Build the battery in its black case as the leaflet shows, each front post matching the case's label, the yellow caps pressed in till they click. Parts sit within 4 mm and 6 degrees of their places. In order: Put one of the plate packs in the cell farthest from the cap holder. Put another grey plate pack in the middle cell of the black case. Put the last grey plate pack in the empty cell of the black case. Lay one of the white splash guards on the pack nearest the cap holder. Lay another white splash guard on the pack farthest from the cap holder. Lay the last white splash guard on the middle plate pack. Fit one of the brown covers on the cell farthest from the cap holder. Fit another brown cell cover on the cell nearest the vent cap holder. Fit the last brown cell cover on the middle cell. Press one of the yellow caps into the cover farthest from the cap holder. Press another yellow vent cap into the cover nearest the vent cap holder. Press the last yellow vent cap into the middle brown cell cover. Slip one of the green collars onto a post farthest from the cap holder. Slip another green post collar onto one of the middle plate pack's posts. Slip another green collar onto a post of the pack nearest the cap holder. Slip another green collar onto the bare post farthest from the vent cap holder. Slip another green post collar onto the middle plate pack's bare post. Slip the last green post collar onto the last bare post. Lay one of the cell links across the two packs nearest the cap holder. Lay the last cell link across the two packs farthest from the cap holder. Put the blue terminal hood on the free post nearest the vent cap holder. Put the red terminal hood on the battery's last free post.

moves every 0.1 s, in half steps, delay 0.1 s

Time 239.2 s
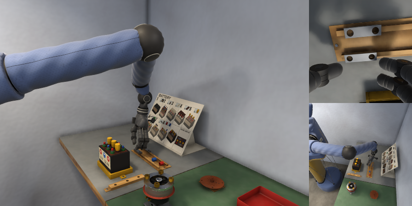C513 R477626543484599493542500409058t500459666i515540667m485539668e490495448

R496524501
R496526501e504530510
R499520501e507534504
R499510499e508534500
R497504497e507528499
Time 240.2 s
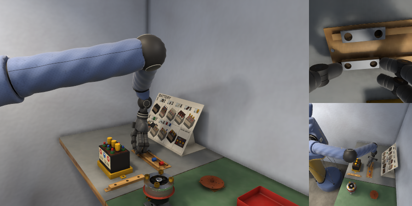C513 R477633543485599493542500409058t500459666i515540667m485539668e492503448

R497504500t500505493i500494493m500495493
R497504500t500504494i500499499
Rt500499501i500501503m500496497
Rt500498504i500498499m500501500
Rt500501504i500494497m500499500
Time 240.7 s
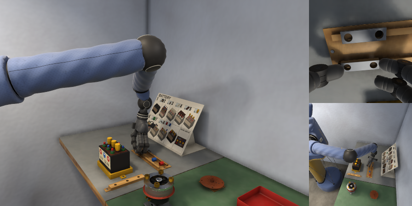C513 R477634543485599493542500409052t500462662i515539665m485533660e492503448

Rt500504501i500495497
R497496500t500505498i500496497m500498498
R497488500i500496498
R497480500
R497470500t500504497i500495498m500498500
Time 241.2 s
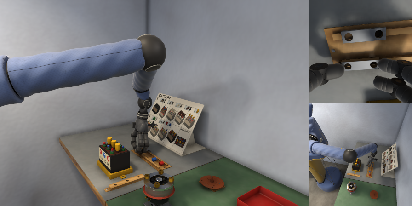C513 R477632543484599493542500409050t500462663i515537662m485532659e492503448

R496464499
R496474499t500506497i500493498m500498500
R499488499
Rt500507497i500491498m500498500
hold
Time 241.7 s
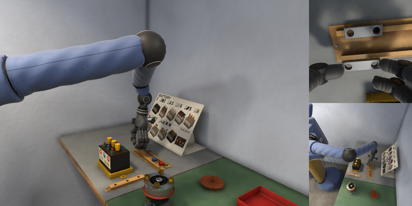C513 R477627543485599493542500409049t500462662i515538662m485530659e492500447

R496494499t500508496i500490497m500497499
R492488491
R485478479t500509496i500488497m500498499
R474460459500498497500
R463442439501498496500t500510495i500487496m500498499e508466439
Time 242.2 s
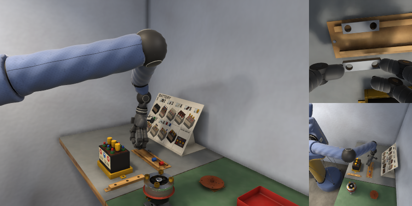C513 R475625540485599493542500409047t500463661i515539663m485527658e492499445

R454430424501498496500e508460425
R449424416501498496500e508462417
R447422412501498496500e504464418
R447424412500498497500e501466415
R445432409499498496500e501472415
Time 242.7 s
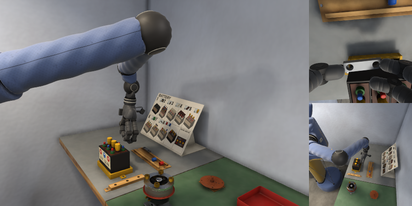C513 R464607519490599496544500410046t500464660i515540663m485526657e494488424

R443444407499498496500e500480419
R446464410499498496500e501490426
R450486420500498497500e502502436
R463508442
R475522463499500499500
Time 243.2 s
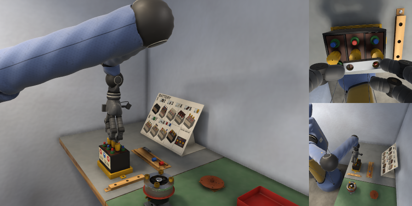C513 R451598497494600497545500411046t500464660i515540663m485525657e494484404

R487526484
R494518494
R497508500499500501500
hold
hold
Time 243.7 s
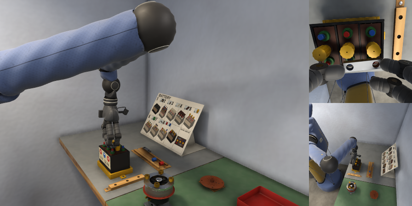C513 R449603494494600496545499411046t500464660i515540663m485525657e495487402

hold
R496500501
R494502503500502500500
R494502503
hold
R497500500
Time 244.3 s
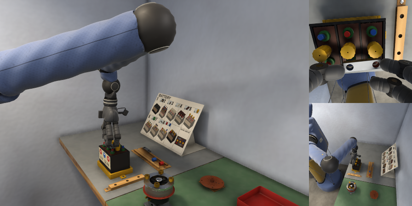C513 R449604494494600496544499410046t500464660i515540663m485525657e495487403

R497504500
R497506500
R497504500
R496504499
R496504499
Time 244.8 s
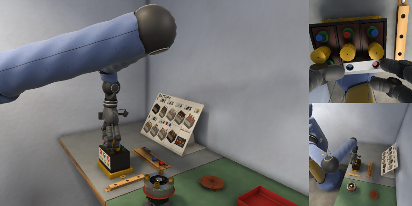C513 R449606494494600496544499410046t500464660i515540663m485525657e495488403

hold
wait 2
Rt500505498i500492498
Rt500501500i500499500
Rt500498502i500502502m500502500
Rt500497504i500503505m500503500
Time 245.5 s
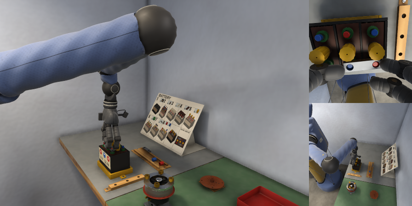C513 R449606494494600496544499410046t500464660i515540663m485525657e496489403

Rt500495507i500505507m500505500
Rt500495507i500503504
Rt500494506i500499500m500503500
Rt500498501i500498498
Rt500501497
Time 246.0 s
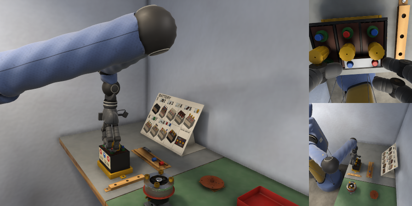C513 R449606494494600496544499410057t500458668i515544669m485530658e496489403

Rt500503495
Rt500504495
Rt500502500
Rt500500502i500499500m500506509
Ri500498500
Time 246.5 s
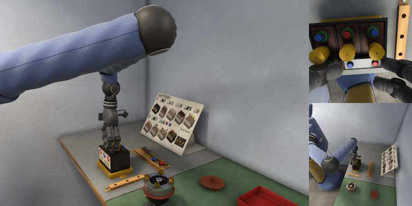C513 R449606494494600496544499410055t500460665i515543668m485532660e496489403

Rt500499501m500506508
Ri500498500
R497496500
R497494500
R497490500m500501500
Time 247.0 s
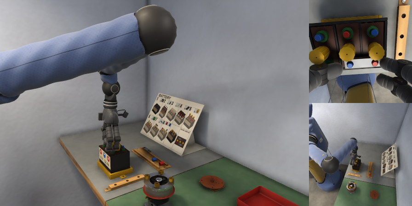C513 R449606494494600496544499410057t500460666i515541668m485538667e496489403

R497488500i500499500
R500480506501500499500
R507466516501498499500e494482497
R521460533503494497500e491476508
R538464553504492493500e493480521
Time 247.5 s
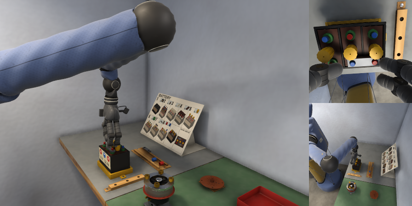C513 R450601496495600497545500411058t500460666i515540668m485539667e495486403

R551482570506490492500e497494537
R563506584509488492500e499504545
R565530587509486492500e502514554
R564548586507486490500e505524557
R561556583509486489500e503530561
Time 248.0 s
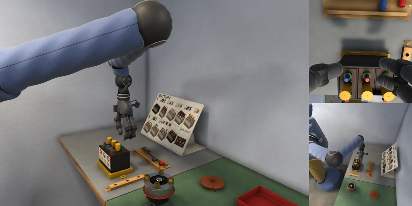C513 R466602516501600502554501416058t500460666i515540668m485539667e494484413

R561560583509486489500e503536561
R561558583509486489500e502536559
R563560581509488489500e501538561
R560558579509488489500e499538559
R554554573509488489500e498536555
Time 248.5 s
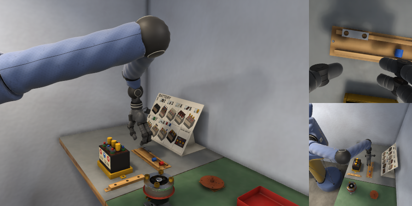C513 R482618538508599508564501423058t500460666i515540668m485539667e494491431

R543542559507490490500
R529528539
R514512520504498496500
R503504506
hold
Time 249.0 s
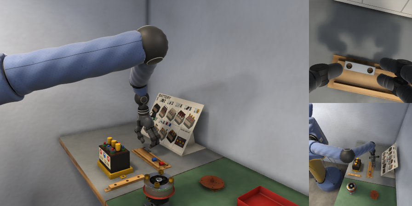C513 R491626550512599512569500427058t500460666i515540668m485539667e493497441

R497498500
hold
R499506501
R497520500
R497528500
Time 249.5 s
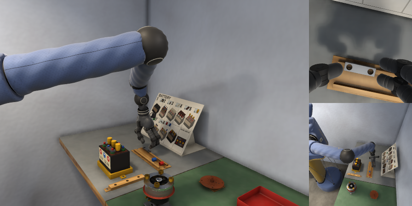C513 R491628550513598512569500427058t500460666i515540668m485539667e493498441

R497524500
R497516500
R497508500
hold
hold
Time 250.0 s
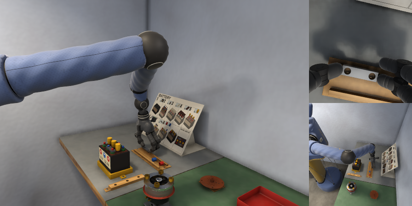C513 R491633550513598512568500427058t500459666i515540668m485539667e493501442

R497502500t500504494i500495492
R497506500t500505492
Rt500504494i500495494
R496506501i500495498
Rt500500504i500499500m500497499
R496504499t500503504i500497500m500494499
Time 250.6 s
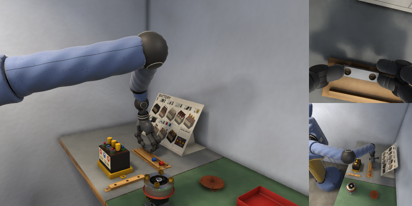C513 R491633550513599511569499427051t500463659i515533660m485540666e493501443

R496502499t500507502i500496499m500490498
R496498499m500492499
R499492499t500503501i500500501m500494500
R499482499t500502500i500502501m500495500
R497470500t500501500i500503501m500497500
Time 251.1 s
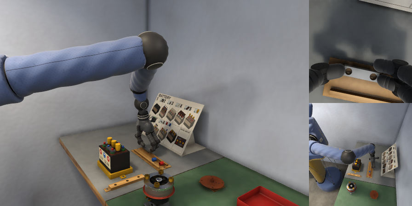C513 R491633550512598512569500427048t500463664i515529660m485539665e493501442

R496464499t500504495i500499499m500496496
R496474499m500495496
Rm500496496
Rt500499498i500500501m500500497
Rt500501499i500501501m500498498
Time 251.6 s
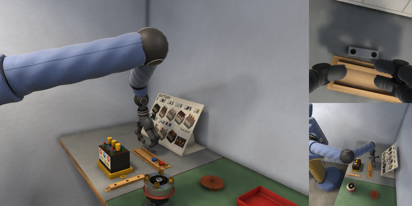C513 R491627550513598512569500427041t500467659i515530659m485533662e493498441

Rm500498499
R497496500t500497500i500505500m500502500
R497492500t500493506i500509507m500508507
R497490500t500492507
R497490500m500505506
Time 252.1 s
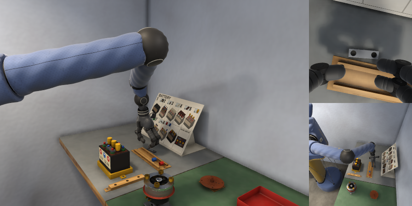C513 R491627550513598512569500427051t500463662i515537664m485537664e493498441

R499492499
hold
hold
R496498499
hold
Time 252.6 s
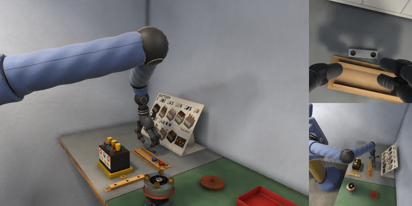C513 R491626550513598512569500427057t500460666i515539667m485539668e493498440

hold
hold
R511502509500494500500
R522508517500486500500e497506514
R529512522500482500500
R528510520500482500500
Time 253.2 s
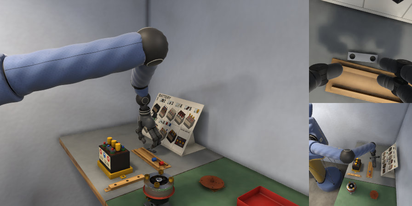C513 R494628551512599512572500430057t500459666i515539667m485539668e493498442

R517504512
R503500503501496499500
hold
hold
R494512500
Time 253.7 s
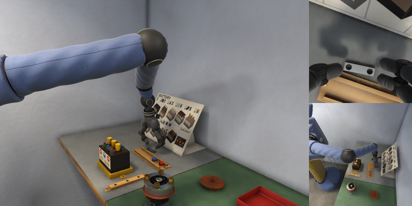C513 R498629554511598514577500437057t500459666i515539667m485539668e493499443

R493528501
R496530501
R497520500
R499510499
R497504497
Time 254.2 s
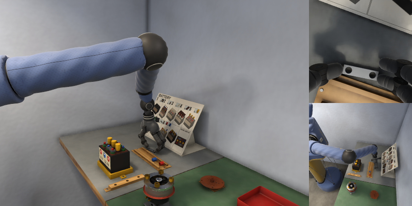C513 R498635554511598514577500437057t500459666i515539667m485539668e493502444

R497500500
hold
hold
R497504500t500505495i500495493m500495493
R497506500t500506493
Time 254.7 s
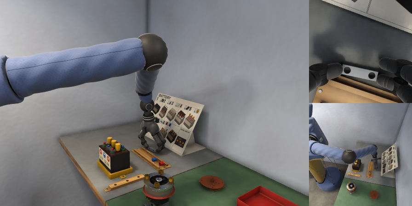C513 R498636554511598513577500437057t500459666i515539667m485539667e493502445

R497506500t500503496i500495494m500500501
Rt500498502i500496498m500501503
Rt500500504i500500501m500496499
Rt500502502i500499500m500495497
hold
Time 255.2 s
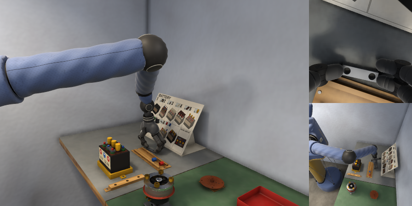C513 R498636554511598514577500437052t500461663i515533660m485538664e493503445

R497498497
R497490497
R499482499t500504500m500497500
R497470500t500505496i500498499m500495498
R496464501t500506496
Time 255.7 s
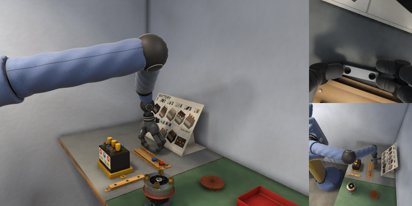C513 R498635554511598514577500437050t500462664i515533660m485537662e493502444

R497472500t500506496i500497499m500493497
R497486500t500506497
Rt500506497i500498499m500491497
Rt500507497i500498499m500490497
R496496499
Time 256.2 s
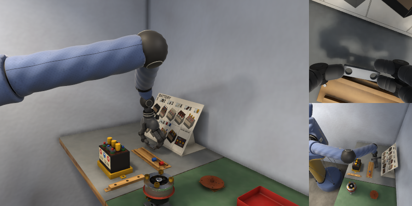C513 R497631554511598514577500437049t500463661i515530659m485539662e493500443

R489490491499500501500t500508497i500498500m500489497
R479482481
R461468463497502503500t500509496i500498500m500488497e503482475
R443456444494506506500t500510495i500498499m500487496e503474463
R430444431493506507500e503470455
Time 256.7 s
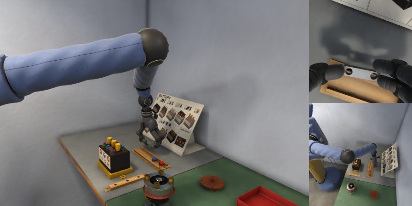C513 R494628550510599513577500436047t500463661i515527659m485539663e493498440

R423442424491506508500e503470449
R423438421491508508500i500499500m500485495e502470448
R422440420490508510500e502472448
R420442421490506510500e501474449
R420442424490506510500e499476453
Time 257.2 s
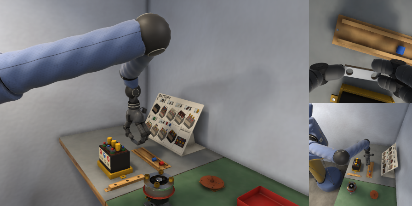C513 R475614531505600507573501431046t500464660i515526658m485540663e494489426

R426452427491506508500e498482460
R436464437491506508500e499486465
R454480456
R472490474496502504500
R486496489
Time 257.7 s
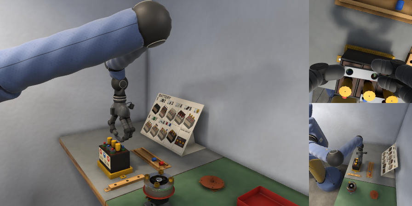C513 R458604513499600502569502428046t500464660i515525658m485540663e493484415

hold
R497496500497500500500
hold
hold
R494500500500502500500
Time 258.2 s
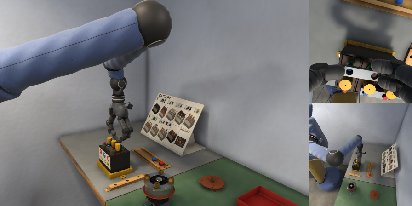C513 R457603512498600500569501428046t500464660i515525658m485540663e493483415

R493502501
R494502503500502500500
hold
R497502500
R496504499
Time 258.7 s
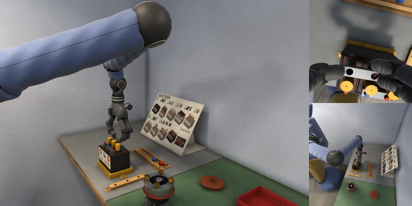C513 R457604512498600500568501427046t500464660i515525658m485540663e493484416

R497506497
R497506500
R497506500
R497506500
R497504500
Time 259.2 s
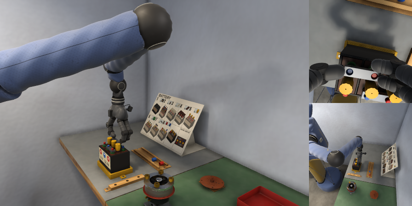C513 R456606512498600500568501427046t500464660i515525658m485540663e494485417

hold
Rt500508497i500497500m500488496
Rt500497502i500505502m500498499
hold
Rt500495502
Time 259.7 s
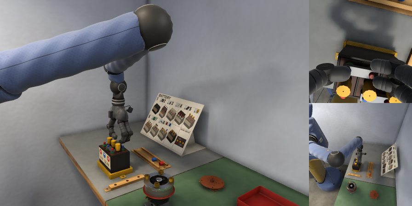C513 R457607512498600500568501427032t500473656i515525658m485531661e494486416

hold
Rt500498501m500496499
R497498500t500496501i500503501m500498499
R497496500t500496501i500503500
Rt500496501i500502500m500498498
